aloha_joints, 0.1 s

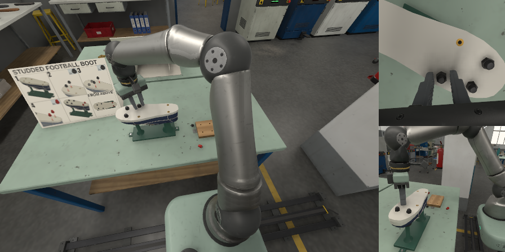R joints 1 33 49 86 -26 72 -160, 504 287 180, 0 -1 -100, -52 86 -1, 25. Torso joints 447. Camera 6 138 631, 60 -10 -79, -16 -99 0
[0.022, 0.583, 0.860, 1.509, -0.459, 1.264, -2.787, 0.22, 0.447]

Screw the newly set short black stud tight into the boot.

[0.023, 0.584, 0.861, 1.508, -0.459, 1.264, -2.789, 0.22, 0.447]
